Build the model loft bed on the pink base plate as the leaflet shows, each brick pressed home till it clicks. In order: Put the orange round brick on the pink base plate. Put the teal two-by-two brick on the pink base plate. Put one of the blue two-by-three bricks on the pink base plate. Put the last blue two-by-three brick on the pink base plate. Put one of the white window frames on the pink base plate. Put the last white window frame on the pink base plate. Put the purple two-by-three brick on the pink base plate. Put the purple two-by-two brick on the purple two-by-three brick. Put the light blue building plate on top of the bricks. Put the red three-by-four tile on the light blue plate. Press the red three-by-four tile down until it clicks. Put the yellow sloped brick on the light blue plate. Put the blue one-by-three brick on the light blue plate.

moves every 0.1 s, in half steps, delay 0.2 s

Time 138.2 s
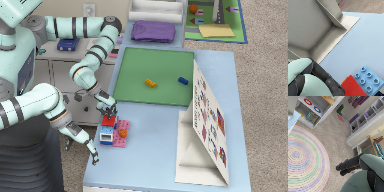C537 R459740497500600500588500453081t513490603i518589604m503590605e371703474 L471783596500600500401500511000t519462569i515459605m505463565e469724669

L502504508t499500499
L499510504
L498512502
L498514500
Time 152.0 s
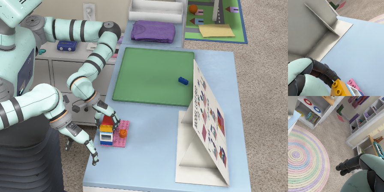C537 R458740497500600500588500453081t513490603i518589604m503590605e372703474 L470785583500600500400500510042t513489604i517435605m503434605e469723654

L499522504
L499526504i500520496
L499524504t503469492m500511498
hold
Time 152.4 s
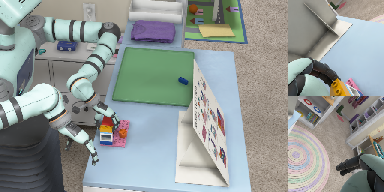C537 R458740497500600500588500453081t513490603i518589604m503590605e372703474 L470787583501600500400501510041t512489604i518435605m504435605e469724654

hold
L498512502t501484497i499510498m500506499
L498506502500500500500t500499500i500499500m501500500
L498502502t500501500m500499500
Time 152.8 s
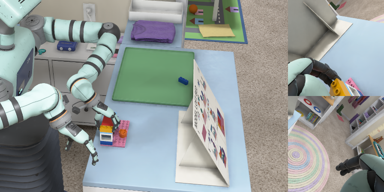C537 R458740497500600500588500453081t513490603i518589604m503590605e372703474 L470787583501600500400501510042t513489604i518435605m504435605e469724654

L497500503t500501500i500498500m500498500
L497496503t500501500i500498500m500498500
Lt500501500i500497500m500497500
Lt500507500i500492500m500492500
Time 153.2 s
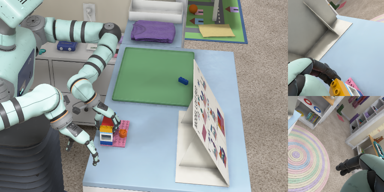C537 R459740497500600500588500453081t513490603i518589604m503590605e372703474 L470787583501600500400501510046t512492604i518433605m504433605e469724654

L498494502t500507500i500491500m500492500
L498484502t500505500
L501472506
L511464520500496500500
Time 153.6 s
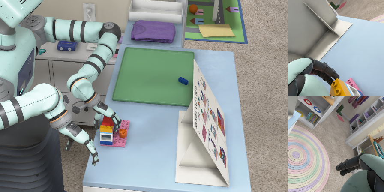C537 R459740497500600500588500453081t513490603i518589604m503590605e371703474 L470786583501600500400501510061t512498604i518424605m504425605e469723655

L525462539500490500500
L544474566500484500500
L561490589500480500500
L573498602500476500500
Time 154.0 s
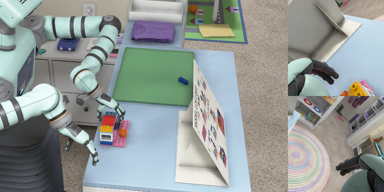C537 R459740497500600500588500453081t513490603i518589604m503590605e372703474 L476779591501600499400501503062t512499604i518423605m504424605e469717664

L576498608500474500500
L576498608502474500500
L574496608502474500500
L574496606500474500500
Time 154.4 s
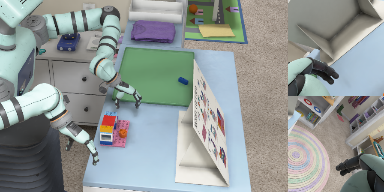C537 R459740497500600500588500453081t513490603i518589604m503590605e371703474 L494779614500600499401500484062t512499604i518423605m504424605e465718684

L576498608500474500500
L578498607502476500500
L576498608502476498500
L576498608502474498500
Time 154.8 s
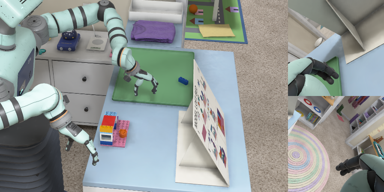C537 R459740497500600500588500453081t513490603i518589604m503590605e371703474 L509779635500600500406499467062t512499604i518423605m504424605e461718695

L576496608500474500500
L575496606500474500500
L575498606502474498500
L573504602502476498500
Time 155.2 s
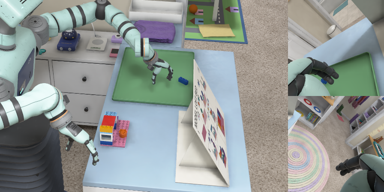C537 R459740497500600500588500453081t513490603i518589604m503590605e371703474 L529779662499600500415499447062t512499604i518423605m504424605e457721702

L569510595502478498500
L560528583502480498500
L549546571502482498500
L539556553502488498500
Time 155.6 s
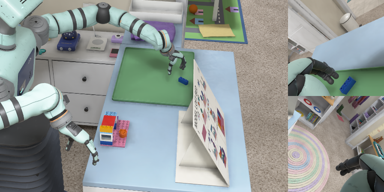C537 R459740497500600500588500453081t513490603i518589604m503590605e371703474 L543781681499600500424499435062t512499604i518423605m504424605e458724701

L529560536501492496500
L515546521501494496500
L506526509502496498500
L500510502
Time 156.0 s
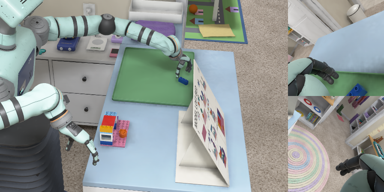C537 R459740497500600500588500453081t513490603i518589604m503590605e371703474 L551794692499600500431499428062t512498604i518423605m504424605e462733693

hold
L498498498
hold
L498500498t500496500i499504500m500503500
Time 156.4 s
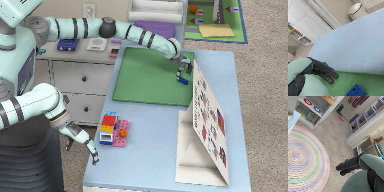C537 R459740497500600500588500453081t513490603i518589604m503590605e371703474 L552796693500600500432500427062t512498604i518423605m504424605e463736690

L496508499t500490500i499510500m500509500
L496516501t500487500i500513500m500512500
L498518500t500487500i500512500m500512500
L498518500t500496500i500502500m500501500
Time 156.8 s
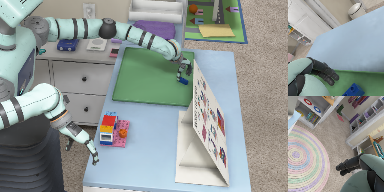C537 R459740497500600500588500453081t513490603i518589604m503590605e371703474 L552799693500600500431500427047t512491604i518432605m504431605e463737689

L496512499t501488498i500507499m500503499
Lt500499500i500503500m500503500
Lt500498500i500502500m500501500
Lt501489498i500508499m500505500
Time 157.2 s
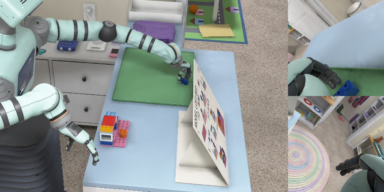C537 R459740497500600500588500453081t513490603i518589604m503590605e371703474 L552802692500600500431500427032t513482604i518438605m504436604e463739688

Lt500501500i500499500m500499500
Lt501493499i500505499m500503500
Lt499506501i500496501m500500501
L496496499
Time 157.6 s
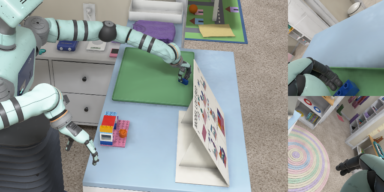C537 R459740497500600500588500453081t513490603i518589604m503590605e371703474 L552802692500600500431500427025t513478603i518442605m504439605e463739688

hold
hold
hold
Lt500496500i500505500m500505500
hold
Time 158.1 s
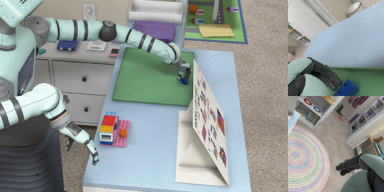C537 R459740497500600500588500453081t513490603i518589604m503590605e371703474 L552802692500600500431500427029t512482604i518440605m504439605e463739688

Li500505500m500505500
Lt500497501i500505500m500505500
Lt500497501i500505500m500505500
Lt500496500i500505500m500505500
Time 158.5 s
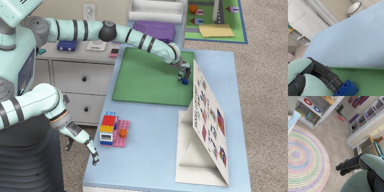C537 R459740497500600500588500453081t513490603i518589604m503590605e371703474 L552802692500600500431500427020t513478604i518445605m504445606e463739688

Lt500494500i500506500m500506500
Lt500494500i500506500m500506500
Lt500498499i500502499m500501499
Lt501490497i500505498m500502498
